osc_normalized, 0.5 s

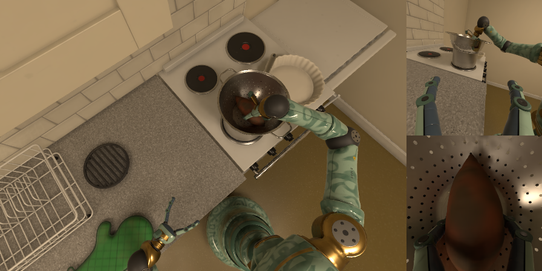R 453 -279 121, 39 -7 -92, 1 -100 8, 54, tips 0 -32 97, 0 33 97. L 335 109 159, 18 -98 -7, -97 -19 16, 83, tips 0 50 96, 0 -49 97. Camera 322 31 761, 25 -18 -95, -63 -77 -2

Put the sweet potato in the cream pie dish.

[0.006, -0.142, 0.484, 0.000, 0.000, 0.000, 0.05, 0.000, 0.010, -0.006, 0.000, 0.000, 0.000, 0.000, 0.000, 0.000, 0.000, 0.000, 0.000, -1.00, 0.000, 0.000, 0.000, 0.000, 0.000, 0.000]
